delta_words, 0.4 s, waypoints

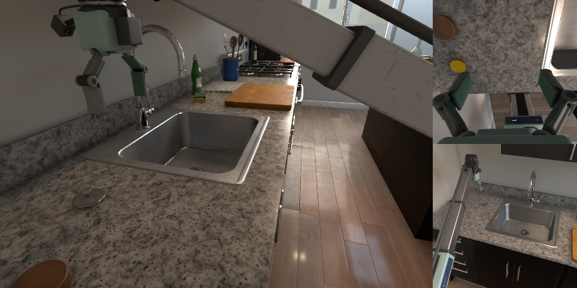R -160 105 389, 0 100 0, 33 0 94, 96. Base. Camera 1254, -1 43 90, 100 2 0

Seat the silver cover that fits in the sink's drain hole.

R right 1 up 1 tipaway 0 B553500499
